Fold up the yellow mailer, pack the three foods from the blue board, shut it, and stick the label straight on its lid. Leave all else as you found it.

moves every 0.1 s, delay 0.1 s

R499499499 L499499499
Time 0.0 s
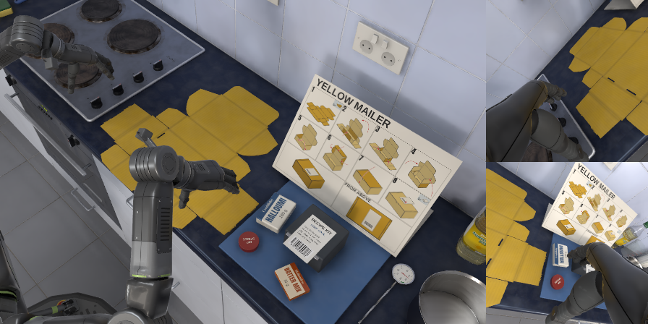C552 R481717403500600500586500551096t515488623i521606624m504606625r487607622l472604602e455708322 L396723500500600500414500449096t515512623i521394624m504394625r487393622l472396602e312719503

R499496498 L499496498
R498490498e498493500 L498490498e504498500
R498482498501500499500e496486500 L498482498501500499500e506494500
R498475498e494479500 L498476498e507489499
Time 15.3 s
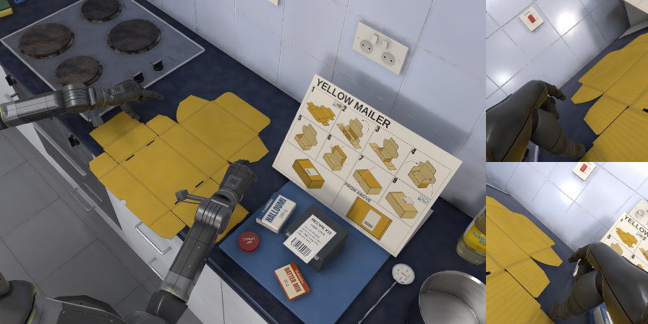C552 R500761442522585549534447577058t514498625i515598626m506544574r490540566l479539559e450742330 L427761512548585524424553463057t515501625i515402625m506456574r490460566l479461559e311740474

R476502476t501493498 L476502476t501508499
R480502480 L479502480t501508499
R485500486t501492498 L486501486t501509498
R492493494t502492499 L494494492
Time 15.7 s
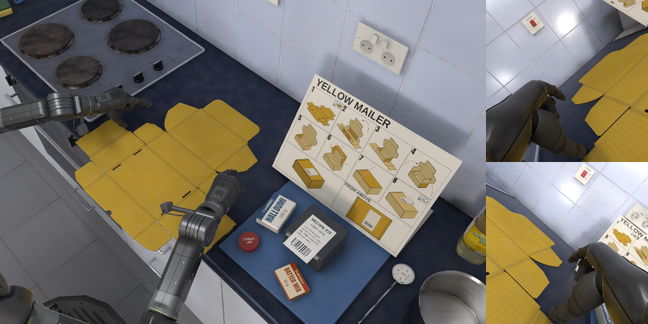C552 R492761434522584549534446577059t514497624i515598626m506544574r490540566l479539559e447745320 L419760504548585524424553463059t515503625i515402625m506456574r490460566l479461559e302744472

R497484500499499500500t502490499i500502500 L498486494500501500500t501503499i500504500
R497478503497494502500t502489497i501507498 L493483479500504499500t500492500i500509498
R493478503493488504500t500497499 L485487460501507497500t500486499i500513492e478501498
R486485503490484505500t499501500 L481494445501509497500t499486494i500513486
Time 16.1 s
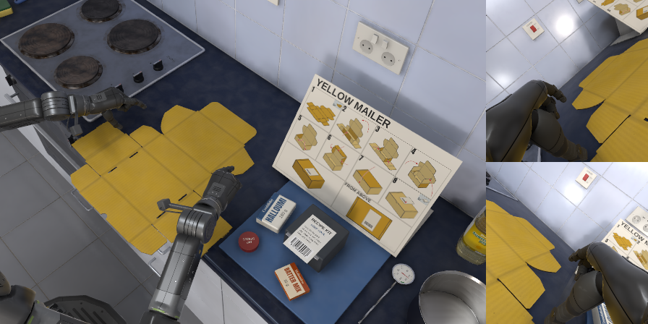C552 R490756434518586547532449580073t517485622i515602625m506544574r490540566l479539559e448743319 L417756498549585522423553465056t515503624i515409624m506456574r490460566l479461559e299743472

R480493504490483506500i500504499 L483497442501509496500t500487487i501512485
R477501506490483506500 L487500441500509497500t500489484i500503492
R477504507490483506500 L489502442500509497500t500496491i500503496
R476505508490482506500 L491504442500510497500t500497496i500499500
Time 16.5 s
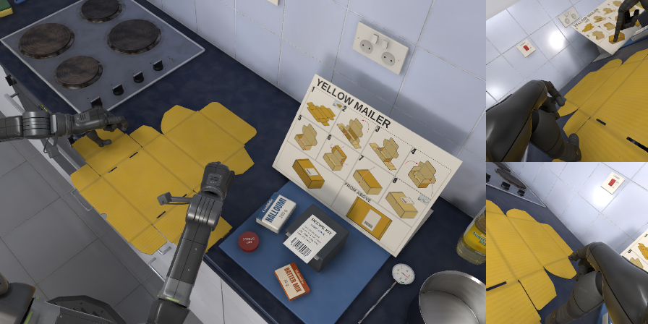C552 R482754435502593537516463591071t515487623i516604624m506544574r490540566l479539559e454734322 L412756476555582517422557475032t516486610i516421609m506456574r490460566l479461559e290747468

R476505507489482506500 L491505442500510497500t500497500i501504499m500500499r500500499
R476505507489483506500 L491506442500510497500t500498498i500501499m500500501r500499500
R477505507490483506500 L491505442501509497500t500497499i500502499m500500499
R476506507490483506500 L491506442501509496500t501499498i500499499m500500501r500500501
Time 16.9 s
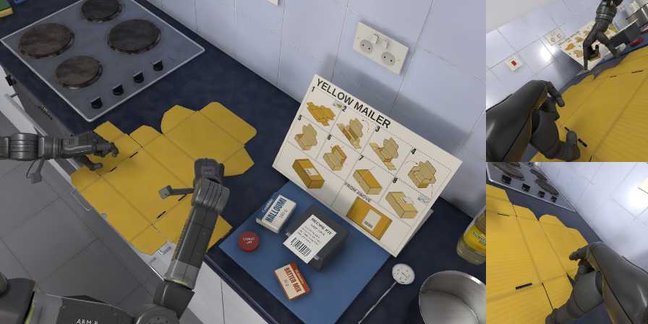C552 R473757437487597523496477597072t515487623i516604624m506544574r490540566l479539559e456732331 L409758454560580510422561485029t516484608i516424608m506457574r490460566l479461559e286753462

R476506508490483506500 L491506442500509496500
R476506508490483506500 L492507443500510497500e495515479
R476506508490483506500 L492510446501510497500e496513480
R476507508489483505500 L494524457501509497500e490510481
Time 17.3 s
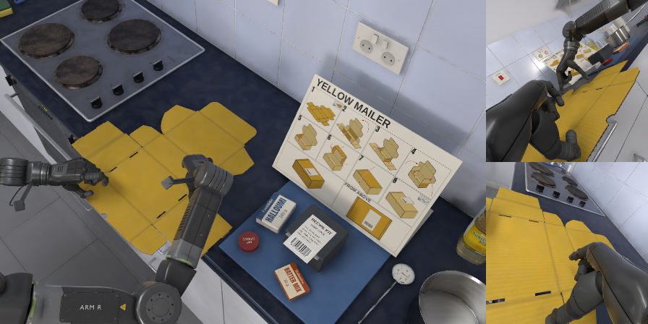C552 R464760439476597506475488596072t515487623i516604624m506544574r490540566l479539559e456731343 L406760431564577504424564495028t516483607i516423607m506457575r490460566l479461559e284760452

R475507508489483505500 L495536471500509497500e486507483
R475506508490483505500 L497529486500506498500e489503490
R473507508491484506500
R464509509494490504500 L499501499
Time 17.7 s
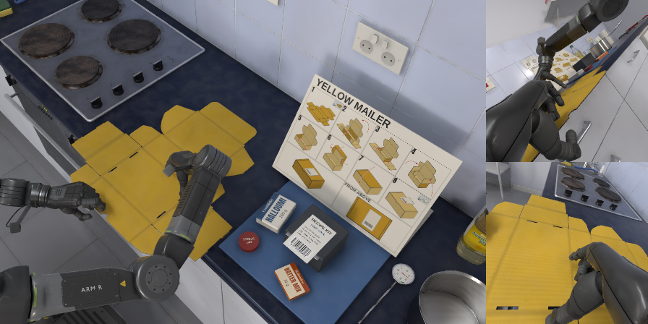C552 R454763442470594486454498589072t515487623i516604624m506544574r490540566l479539559e454728356 L405771421567574498426567503028t516483607i516423607m506456575r490460567l479461559e280764446

R457513510
R467513506499499500500
R484512502
R497510500
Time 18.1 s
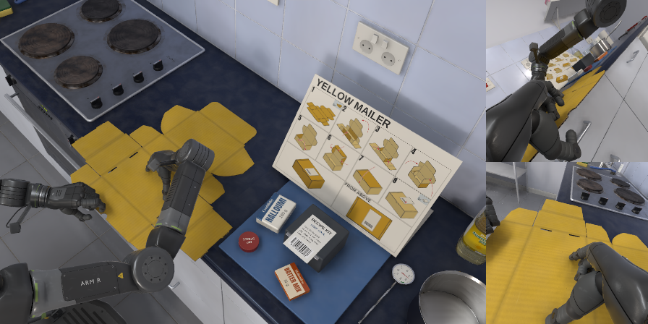C552 R441767445468593480449501586072t515487623i516604624m506544574r490540566l479539559e450731362 L404771421567574498426567503028t516483607i516423607m506456575r490460567l479461559e280764446

R499511499
R499511498
R499511498t499502501i499502499
Rt498503501i498503499
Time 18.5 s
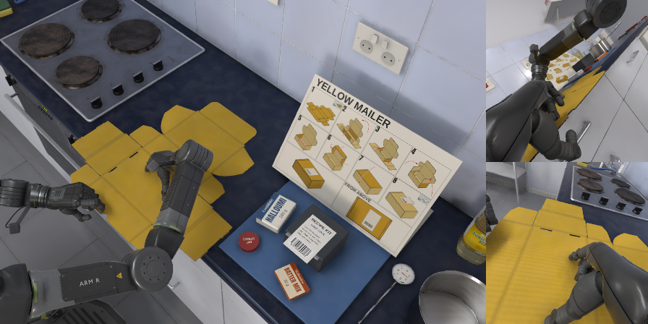C552 R441768445469593481449500586073t516486622i516604624m506544574r490540566l479539559e450731363 L404771421567574498426567503028t516483607i516423607m506456575r490460567l479461559e280763446

hold
Rt497504501i498504498
hold
hold
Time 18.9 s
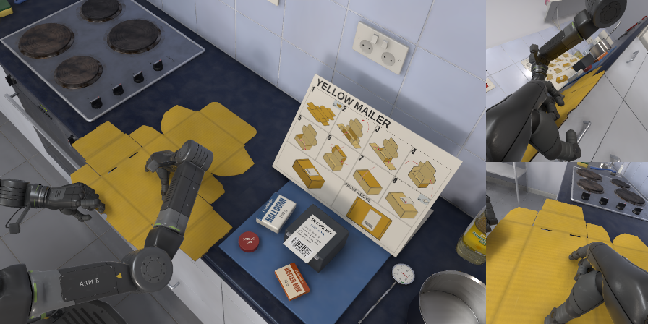C552 R441768445469593481448500586073t516486623i516605624m506544574r490540566l479539559e450731363 L404771421567574498426567503028t516483607i516423607m506456575r490460567l479461559e280763446

Rt497504501i498503499 L502500502
Rt497505501
R500511498 L502500502
Rt496506501i498501499 L501499501
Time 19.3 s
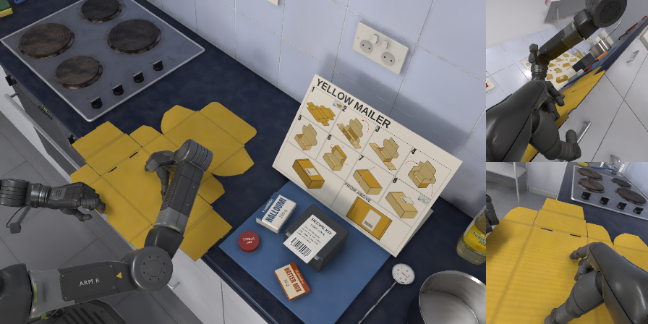C552 R441768445469593480448501586074t516486622i516607623m506544574r490540566l479539559e449731363 L404771421567574498426567503028t516483607i516423607m506456575r490460567l479461559e280763446

hold
hold
Rt496507501i498501499 L506500506
R500510498 L511501512
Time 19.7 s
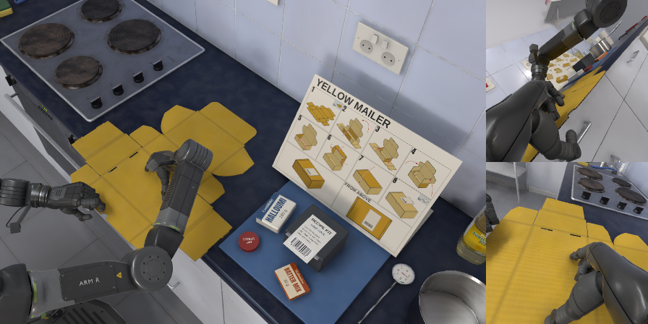C552 R441768445469593480448501586074t516486622i515606623m506544574r490540566l479539559e449731363 L405771421567574498426567503028t516483607i516423607m506456575r490460567l479461559e281763446

Rt496507501 L515501516
L514501515
Rt495506501 L510499510500500502500
Ri498500500 L505494505500500504500
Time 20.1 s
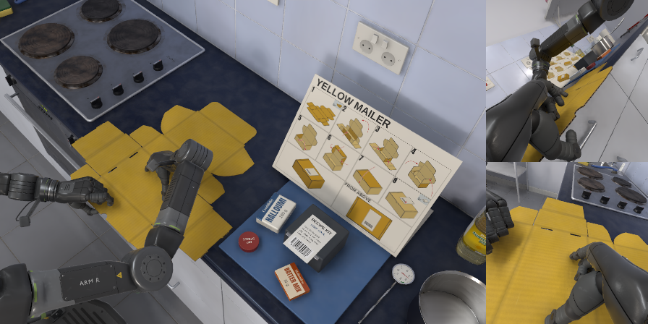C552 R441768445469593480448501586073t516487622i515606623m506544574r490540566l479539559e450731363 L409771426567574498426567503028t516483607i516423607m506456575r490460567l479461559e284762450

L504483503500499508500
L506472504500498511500
Ri498499500 L512464510500497513500t499500500
Rt495506501 L519464517500497513500
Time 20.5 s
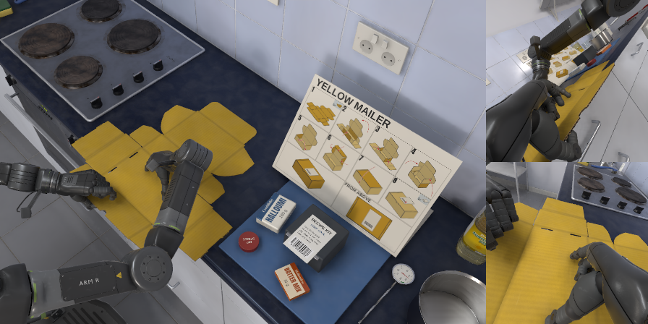C552 R441768445469593480448501586074t516486622i515607623m506544574r490540566l479539559e450731363 L411765428558581499419558502029t517484607i516423607m506456575r490460567l479461559e291759456

Ri499498501 L526469525500499512500
Ri499497501 L530477529500500512500
L532490531500502511500
Rt494506500i499497501 L532500530501504511500t497498499
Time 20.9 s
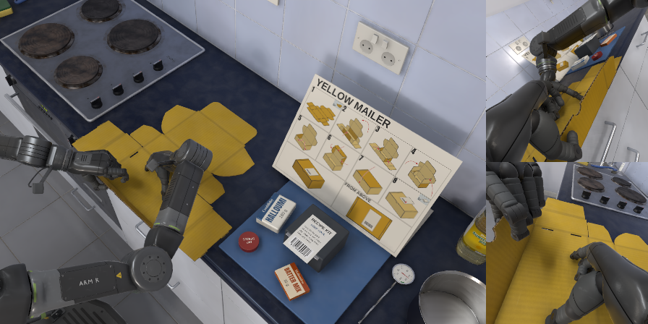C552 R441768445469593480449501586074t515487622i515607623m506544574r490540566l479539559e450731363 L419755436544590500410544500030t518484607i516423607m506456575r490460567l479461559e307750467

L527508526501505509500
L521511521500505506500
Ri499496502 L512508514500503503500t497498499
Rt494506501 L503503506t497501501i499497502
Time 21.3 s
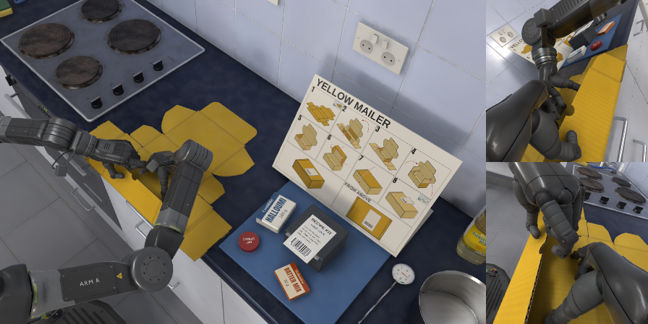C552 R441768445469593480449501586074t516487622i515607623m506544574r490540566l479539559e450731363 L428758444534594498406535506029t517483607i516423607m506456575r490460567l479461559e317741472

Rt495506501i500495502 L487493492500504497500t496508510i499492511
L473487481499507494500t495514516i499490517e474498506
Rt498506501i500494502 L466489480499508494500t494519515i500485514e466499507
Rt496506501 L467497485499507495500t497519508i500483507
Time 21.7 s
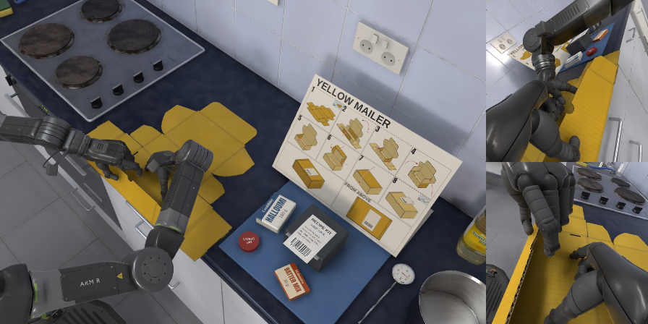C552 R441768445468593481449500586074t517486622i516607623m506544574r490540566l479539559e450732362 L422754440538592495408538512044t514493619i515412622m506456575r490460567l479461559e313740473

Rt498506501i499494502 L470502490499506496500t494515500i500485500
R499508498499501499500 L471502492499506496500t501510499
R499504497500505495500e505501487 L473498499498507496500t504505499i500496499
R499498497501511491500t495506502i498494502 L474495507498508495500t506502500
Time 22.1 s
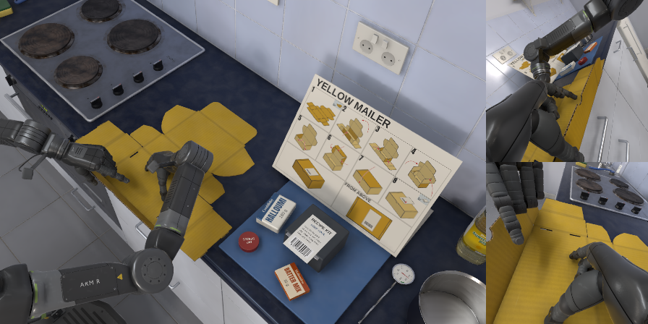C552 R441768445468593482450500587073t517487621i516606624m506544574r490540566l479539559e450732362 L411754436543590491412544519071t510512623i515395624m506456575r490460567l479461559e300740475

R499494496502514488500t498505502 L475492512498509494500
R499490495503516488500t499503501 L476493513498510494500
R498490491504516488500t501498501 L477495513497509494500
R496491488504515488500t501496500i500501500 L478497514497509494500
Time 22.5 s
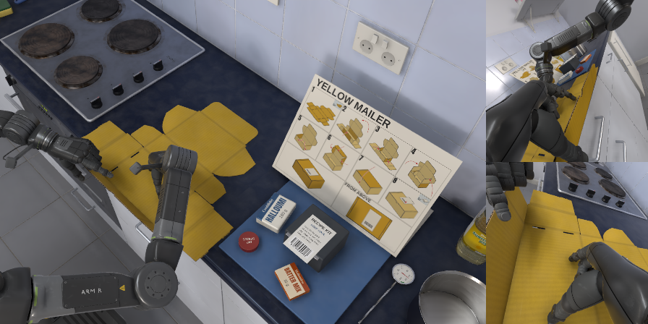C552 R441766444480597490466503594065t514492623i514601625m506544574r490540566l479539559e453732353 L402752441548586484418551528072t515512623i515394624m506456575r490460567l479461559e287732478

R495494486504515488500t500496500i501504499 L481501515497509495500
R494497485504515489500t501498500i501505499 L484503517498509494500
R494500482503514490500t501499500 L489507518498509494500
R494502479503511492500 L492508517498508494500
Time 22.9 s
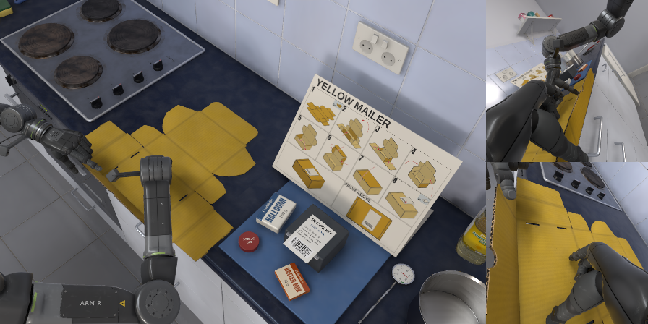C552 R440765440494600497487502599070t515488623i515604624m506544574r490540566l479539559e455733343 L395753447552582475426558535072t515512623i515394623m506456575r490460567l479461559e277725479

R496505484502507495500 L497505510498506496500
R498509492 L500501502
R500511498 L503498498
R500511499 L503497498
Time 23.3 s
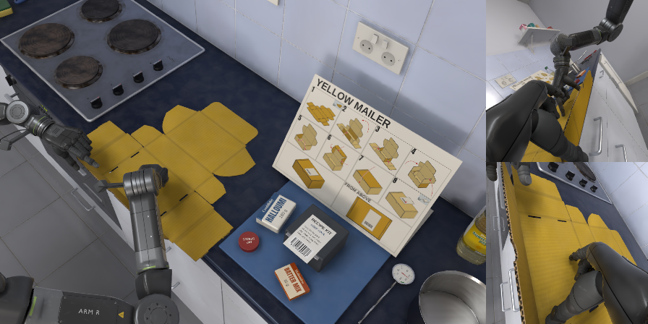C552 R439767435500600500495500600071t515488623i515604624m506544574r490540566l479539559e455734336 L394754450554579470431562538072t515512623i515394623m506456575r490460567l479461559e276731475

R500507500
R500506499
Ri500503499
Rt500502501
